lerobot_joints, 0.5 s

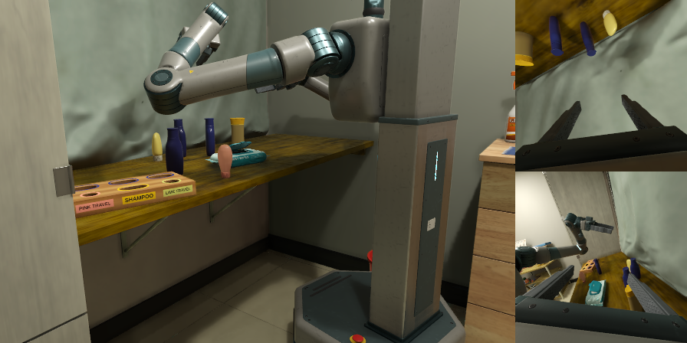R joints 53 34 -38 99 -53 66 -28, 577 -23 1038, -18 98 -12, 90 11 -43, 128. L joints 57 60 -19 136 -126 94 39, 609 358 1117, 88 -6 -48, 12 99 11, 97. Torso joints 601. Base. Camera -684 1087 1025, 75 -62 -22, -64 -77 -1
{"right_j1.pos": 53.5, "right_j2.pos": 33.7, "right_j3.pos": -38.2, "right_j4.pos": 98.8, "right_j5.pos": -53.4, "right_j6.pos": 65.9, "right_j7.pos": -27.7, "right_grip.pos": 100, "left_j1.pos": 56.7, "left_j2.pos": 59.5, "left_j3.pos": -19.3, "left_j4.pos": 136.0, "left_j5.pos": -126.0, "left_j6.pos": 93.9, "left_j7.pos": 38.9, "left_grip.pos": 76, "t1.pos": 601.5, "forward.pos": 0.0, "left.pos": 0.0, "turn_left.pos": 0.0}

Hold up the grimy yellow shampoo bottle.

{"right_j1.pos": 53.4, "right_j2.pos": 33.8, "right_j3.pos": -38.2, "right_j4.pos": 98.9, "right_j5.pos": -53.4, "right_j6.pos": 65.9, "right_j7.pos": -27.7, "right_grip.pos": 100, "left_j1.pos": 80.7, "left_j2.pos": 43.7, "left_j3.pos": -50.9, "left_j4.pos": 120.4, "left_j5.pos": -108.6, "left_j6.pos": 103.4, "left_j7.pos": 35.3, "left_grip.pos": 76, "t1.pos": 602.1, "forward.pos": 0.0, "left.pos": 0.0, "turn_left.pos": 0.0}
